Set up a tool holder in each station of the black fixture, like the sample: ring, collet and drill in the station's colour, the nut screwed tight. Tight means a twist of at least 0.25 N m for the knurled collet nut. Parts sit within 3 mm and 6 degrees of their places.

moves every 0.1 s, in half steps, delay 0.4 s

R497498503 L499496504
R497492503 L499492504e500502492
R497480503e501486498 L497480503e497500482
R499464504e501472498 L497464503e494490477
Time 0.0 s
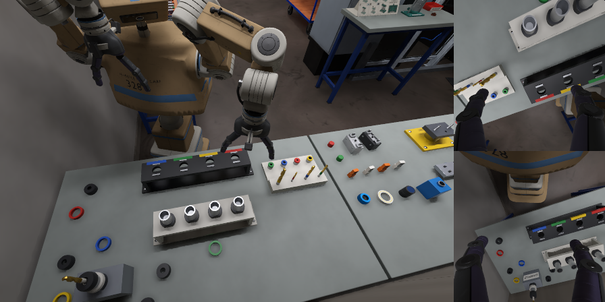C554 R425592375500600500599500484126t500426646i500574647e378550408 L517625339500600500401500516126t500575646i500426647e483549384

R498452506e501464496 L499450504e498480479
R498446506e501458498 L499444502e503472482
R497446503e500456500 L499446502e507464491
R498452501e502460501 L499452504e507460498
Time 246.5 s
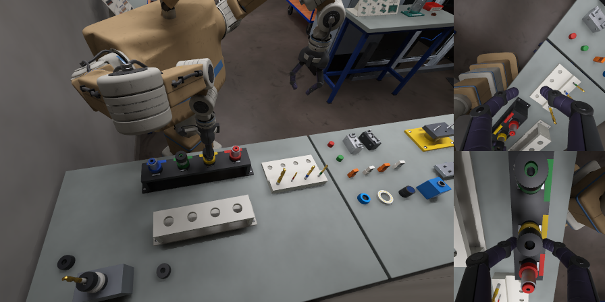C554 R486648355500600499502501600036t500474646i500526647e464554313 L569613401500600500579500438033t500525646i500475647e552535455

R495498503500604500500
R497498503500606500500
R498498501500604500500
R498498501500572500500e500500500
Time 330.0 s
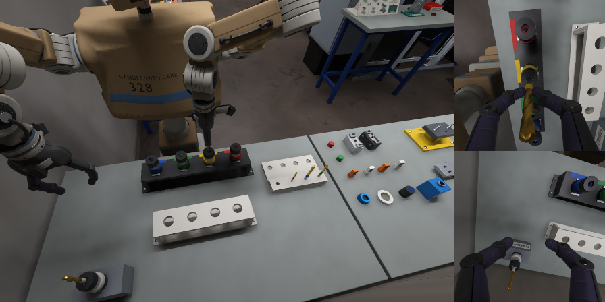C554 R410613304500600500592500539050t500466646i500533647e370535343 L486631356500600501516501401008t500512646i500487646e534540369

L499510502
L499520502
L499526502
L499528504e493514488
L499524504
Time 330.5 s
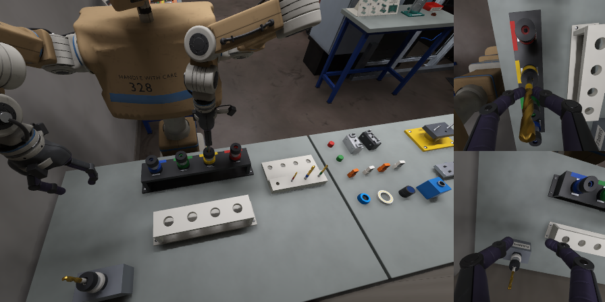C554 R410613304500600500592500539050t500466646i500533647e370535343 L486632356500600501516501401008t500512646i500487646e534541369

L501516502500500500500
L501508502
hold
L499498504
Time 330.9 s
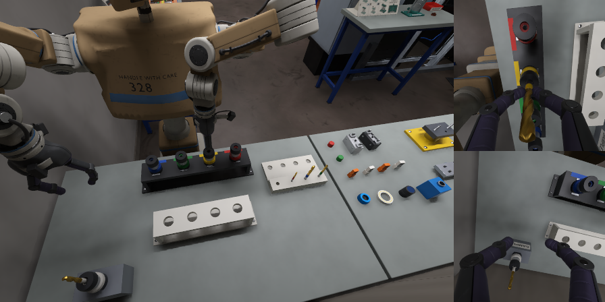C554 R410613304500600500592500539050t500466646i500533647e370535343 L486638356500600501516501401008t500512646i500487646e533544366

hold
Lt500493497i500512495
Lt500497499i500505498
Lt500501500i500499500
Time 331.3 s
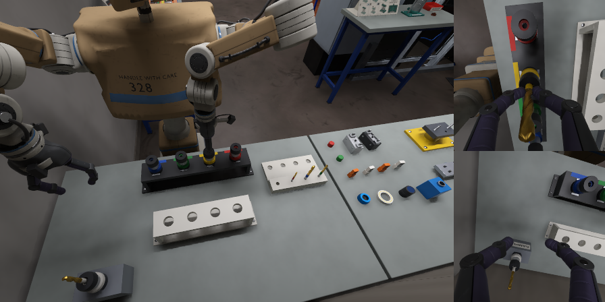C554 R410613304500600500592500539050t500466646i500533647e370535343 L486640356500600501516501401008t500512646i500487646e533545366

Lt500503500i500497500
Lt500505500i500495500
Lt500516500i500484500
Lt500521500i500480500
Lt500517500i500484500
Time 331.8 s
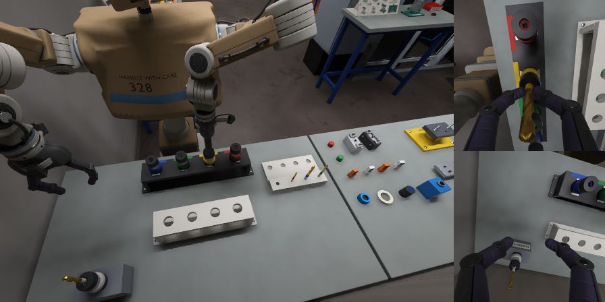C554 R410613304500600500592500539050t500466646i500533647e370535343 L486640356500600501515501401010t500513646i500486647e533545366

hold
hold
hold
hold
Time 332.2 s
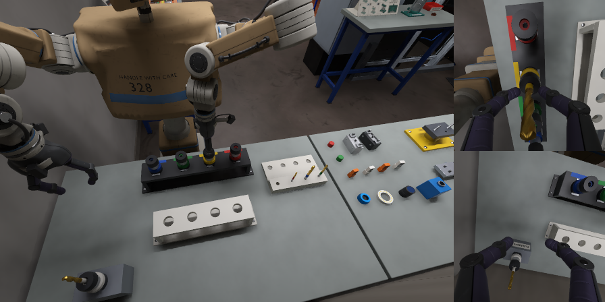C554 R410613304500600500592500539050t500466646i500533647e370535343 L486640356500600501515501401043t500530646i500471647e533545366

L501500502497500512500
L504502501495500524500
L508504502494502538500
L510506503492502543500
